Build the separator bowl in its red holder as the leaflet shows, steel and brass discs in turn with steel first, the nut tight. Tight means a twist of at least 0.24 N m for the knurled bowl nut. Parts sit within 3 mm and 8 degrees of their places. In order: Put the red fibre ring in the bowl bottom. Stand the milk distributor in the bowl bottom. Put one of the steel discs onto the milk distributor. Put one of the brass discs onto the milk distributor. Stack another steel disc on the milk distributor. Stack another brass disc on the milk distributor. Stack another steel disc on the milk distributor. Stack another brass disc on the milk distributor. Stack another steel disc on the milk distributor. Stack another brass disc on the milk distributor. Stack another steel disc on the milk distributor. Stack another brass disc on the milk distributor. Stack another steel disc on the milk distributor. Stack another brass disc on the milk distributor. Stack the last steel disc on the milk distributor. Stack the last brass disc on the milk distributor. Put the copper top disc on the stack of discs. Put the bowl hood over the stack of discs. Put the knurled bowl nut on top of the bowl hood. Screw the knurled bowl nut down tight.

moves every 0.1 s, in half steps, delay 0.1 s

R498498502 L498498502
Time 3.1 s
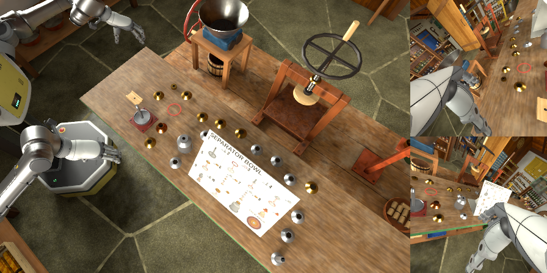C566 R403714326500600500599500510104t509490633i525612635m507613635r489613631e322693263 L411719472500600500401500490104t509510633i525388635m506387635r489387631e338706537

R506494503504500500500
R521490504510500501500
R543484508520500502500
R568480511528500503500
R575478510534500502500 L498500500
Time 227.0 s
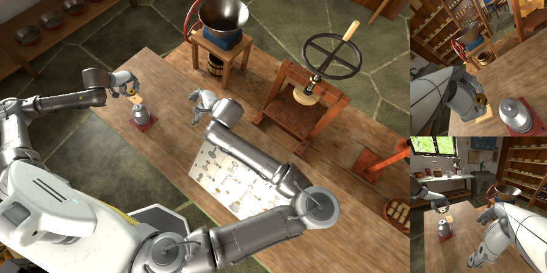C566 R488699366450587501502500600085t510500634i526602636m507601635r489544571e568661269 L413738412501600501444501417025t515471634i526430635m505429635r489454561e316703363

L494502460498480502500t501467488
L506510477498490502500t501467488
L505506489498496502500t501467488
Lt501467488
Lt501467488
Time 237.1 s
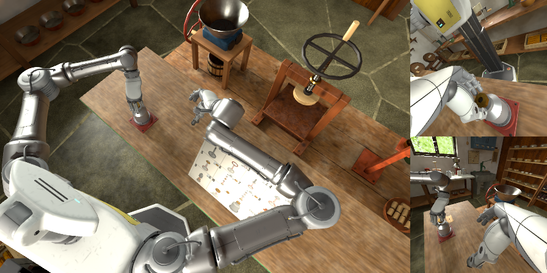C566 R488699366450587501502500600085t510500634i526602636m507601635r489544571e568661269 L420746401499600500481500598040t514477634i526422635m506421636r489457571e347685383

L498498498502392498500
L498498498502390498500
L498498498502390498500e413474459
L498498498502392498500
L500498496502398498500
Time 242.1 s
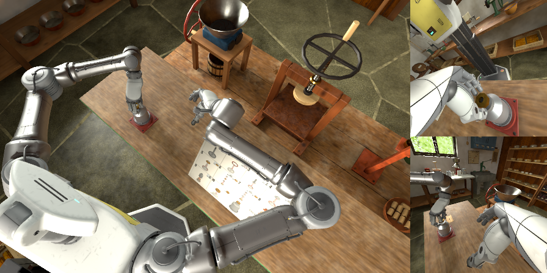C566 R488699366450587501502500600085t510500634i526602636m507601635r489544571e568661269 L420746400500600500499500600040t514478634i525421635m506422635r490456571e350684384

L498498496500402500500r500500501e425496478
L498498498500392498500
L498498498502390498500t500499500e408482463
L498498498502390498500
L498498498502390498500
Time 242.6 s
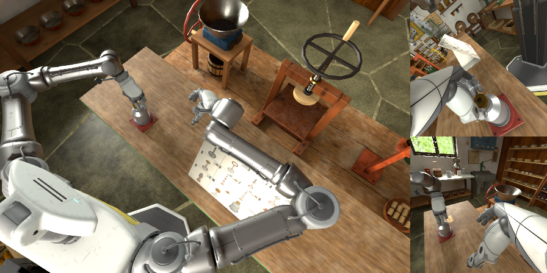C566 R488699366450587501502500600085t510500634i526602636m507601635r489544571e568661269 L420746400498600501420498559040t514478634i525421635m506422635r489456571e330682377

L500498498502396498500
L502496496502404496500
L503498492502408496500e462554466
L501498494502404496500e474596464
L500498498502396498500
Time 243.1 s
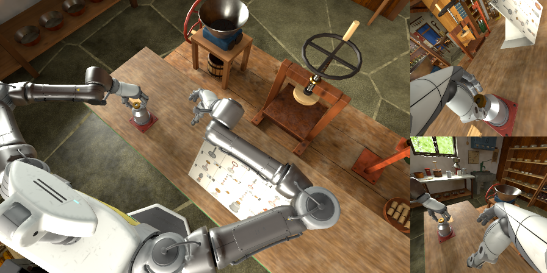C566 R488699366450587501502500600085t510500634i526602636m507601635r489544571e568661269 L420746400498600499404498472039t514477634i525421635m506422635r489456572e314681368

L500496498504392500500
L502498498504392500500
L502496500504396500500
L502496500502408500500t501497500i500502500m500502500
L502498498502432502500t501495500i500504500m500499500
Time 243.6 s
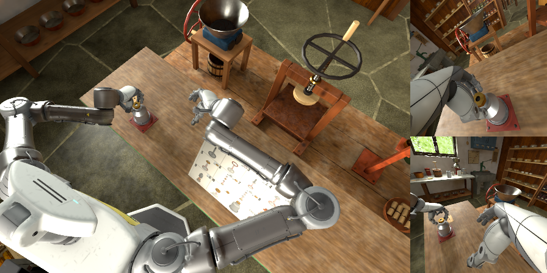C566 R488699366450587501502500600085t510500634i526602636m507601635r489544571e568661269 L420746400501600499469499405039t514477634i525421635m506422635r489456572e321705365

L500498496502456504500t501495500i500504500m500499500
Lt501495500i500504500
L500498498502494502500t501496500i500504500
Lt501496500i500499500
L500498498500510500500t501496500i500499500
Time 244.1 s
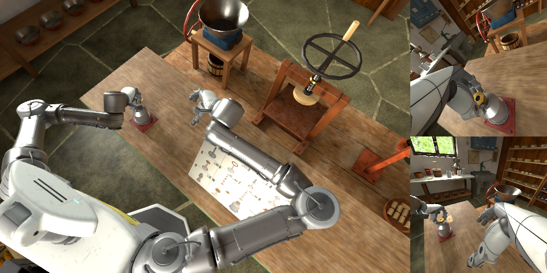C566 R488699366450587501502500600085t510500634i526602636m507601635r489544571e568661269 L420746400500600500496500400030t515470634i526426636m506421635r489456572e331713368

L500498498500538500500t500500499i500501500
L498498498500566500500t500496499i500505500m500502500r500500499e438450488
L496498498500590500500t501492498i499506499m500504499r500500497
L496498498500604498500t501490498i499506499m500505499
L496498500498608498500t501489497r500500497
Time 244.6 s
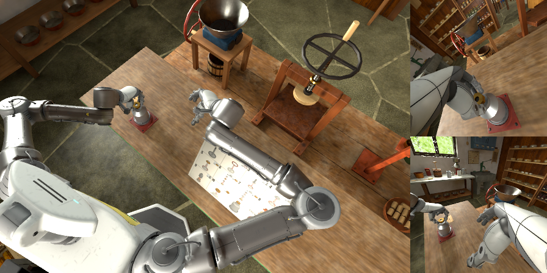C566 R488699366450587501502500600085t510500634i526602636m507601635r489544571e568661269 L420746400499600500445499417028t515469634i526428636m506422635r489456570e320704365

L498496502498606498500t501487497i499505499m500505499r500500497
L500498502500602498500t501486496r500500497e496406521
L500498502500598498500t501487496r500500497
L500496502498594498500t501487496i500505498r500500497
L502496500498594498500t501487496r500499497
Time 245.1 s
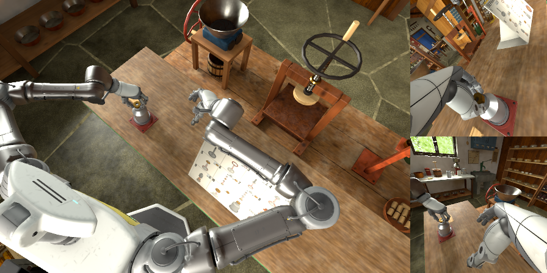C566 R488699366450587501502500600085t510500634i526602636m507601635r489544571e568662269 L419746400498600501401498488026t516468634i525428635m506423635r490456565e314681368

L504496498498600498500t500487497r500499497
L504496496498606498500t500487497i499505499
L506496495498610500500t500488497r500499498
L506496495498612500500t500488496
L504496496498608500500t500488497m500506498r499499499e605508539
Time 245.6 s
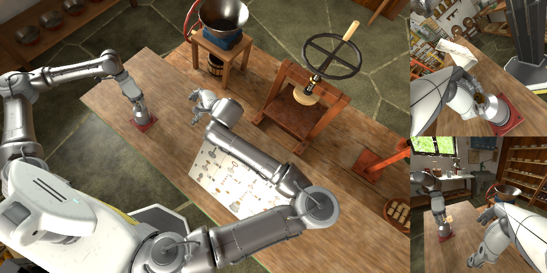C566 R488699366450587501502500600085t510500634i526602636m507601635r489544571e568661269 L419746401500600501439499579026t516468634i526428635m506422635r489455561e330683377

L504496496500602502500t500489497i499505499m500505498
L504496496500582502500t500495499i500502499m500502499e581498524
L504496496498560502500t500500501i500499500m500499500r501500500
L504496496500534502500t500501500
L501498494500514500500i500499500m500499500
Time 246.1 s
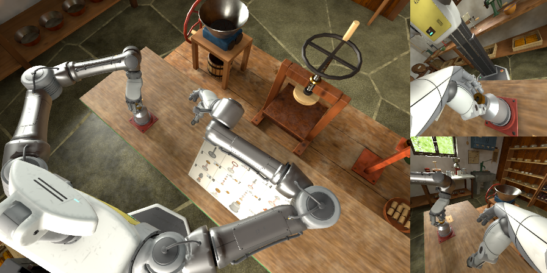C566 R488699366450587501502500600085t510500634i526602636m507601635r489544571e568661269 L420746400500600500508500600029t515470634i526427635m506422635r489454560e350684384

L501498494t500500499i500499500m500499500
L502498496t500501499i500498500m500497500
Lt500502500i500496500m500496500
Lt500502500m500498500
Lt500502500m500501500
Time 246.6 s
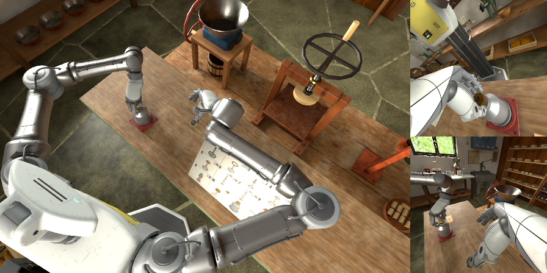C566 R488699366450587501502500600085t510500634i526602636m507601635r489544571e568661269 L420746400500600500511500599035t515473634i526424635m506418635r490454560e352684384

hold
L500498498500480500500m500503500
L500498498500450500500t500499500
L498498496500422500500t500497500e444498486
L496498496500404500500m500501500
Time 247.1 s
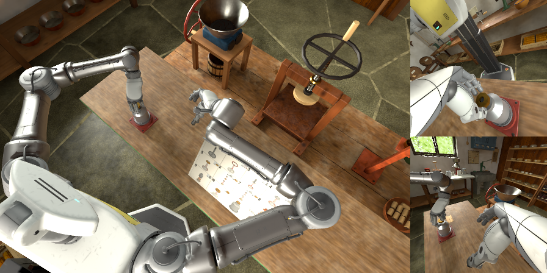C566 R488699366450587501502500600085t510500634i526602636m507601635r489544571e568661269 L420746400500600500487500599038t514476634i526423635m506421635r490454560e348684384

L496498496500394500500t501496499e410488469
L498498496500390498500
L498500496502390498500
L498500496502390498500t501496499
L500498496502394498500t501496500
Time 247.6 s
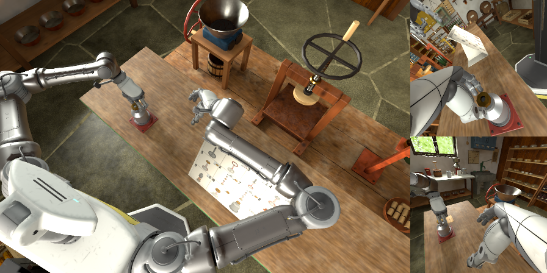C566 R488699366450587501502500600085t510500634i526602636m507601635r489544571e568661269 L420746401498600501410498544036t514475634i526423635m506422635r490454560e326680375

L501498492500404496500t501495500
L503498490500408496500t501495500e460546466
L503498494502402498500t500499500r500501501e474592466
L502500498504396498500t500502500r500501503
L502500498504392498500t500502500
